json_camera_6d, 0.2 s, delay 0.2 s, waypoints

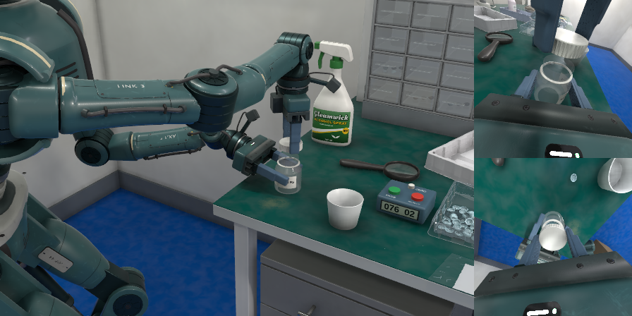R 118 -34 1150, 2 89 45, 15 45 -88, 49. L 119 34 1183, 83 44 -35, -53 39 -75, 59. Camera 607, -2 -89 -45
{"right": {"position": [0.118, -0.034, 1.150], "rotation": [0.989, -0.082, 0.126, 0.149, 0.447, -0.882], "gripper": 0.049}, "left": {"position": [0.119, 0.034, 1.183], "rotation": [0.193, -0.810, -0.554, -0.528, 0.390, -0.754], "gripper": 0.059}}

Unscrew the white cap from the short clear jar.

{"right": {"position": [0.118, -0.034, 1.151], "rotation": [0.990, -0.073, 0.121, 0.141, 0.448, -0.883], "gripper": 0.040}, "left": {"position": [0.119, 0.034, 1.184], "rotation": [0.194, -0.809, -0.555, -0.534, 0.387, -0.751], "gripper": 0.078}}
